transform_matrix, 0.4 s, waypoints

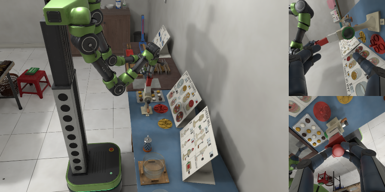R 484 62 1137, -14 2 -99, -47 -88 5, 16, tips 0 -16 144, 12 17 146, -12 17 146. L 470 279 989, 2 -100 0, 43 1 -90, 74, tips 0 46 145, 12 -45 147, -12 -45 146. Base. Camera 256 -1361 1961, 11 81 -58, 99 -11 3
right matrix: 0.871 -0.472 -0.138 0.484 -0.474 -0.880 0.018 0.062 -0.130 0.049 -0.990 1.137; gripper: 0.016; thumb: 0.000 -0.016 0.144; index: 0.012 0.017 0.146; middle: -0.012 0.017 0.146
left matrix: -0.902 0.431 0.016 0.470 -0.015 0.007 -1.000 0.279 -0.431 -0.902 0.000 0.989; gripper: 0.074; thumb: 0.000 0.046 0.145; index: 0.012 -0.045 0.147; middle: -0.012 -0.045 0.146
base: 0.000 0.000 0.000

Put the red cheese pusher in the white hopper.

right matrix: 0.878 -0.479 -0.020 0.471 -0.479 -0.876 -0.065 0.072 0.013 0.067 -0.998 1.121; gripper: 0.001; thumb: 0.000 0.012 0.130; index: 0.012 -0.012 0.131; middle: -0.012 -0.010 0.133
left matrix: -0.902 0.431 0.017 0.470 -0.015 0.008 -1.000 0.279 -0.431 -0.902 -0.001 0.989; thumb: 0.000 0.047 0.145; middle: -0.012 -0.045 0.147
